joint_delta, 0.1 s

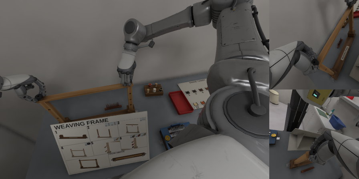R joints 88 77 -105 100 -39 67 76, 488 -262 311, 0 -1 -100, -54 84 -1, 22, tips 15 30 134, 26 67 135, 7 69 136, -11 47 60. L joints 115 56 -137 115 50 -5 64, 635 129 310, 0 0 -100, -63 78 0, 21, tips 16 -32 134, 25 -69 135, 6 -70 135, -11 -47 60. Torso joints 797. Base. Head -34 49. Camera 122 -45 735, 54 -37 -75, -56 -83 0

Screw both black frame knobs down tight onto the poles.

R497578486583490319707485t501518495i498492498m499491497r500500500 L501500499500501500500485t501478493i499510497m500511496r500500500 B500500500
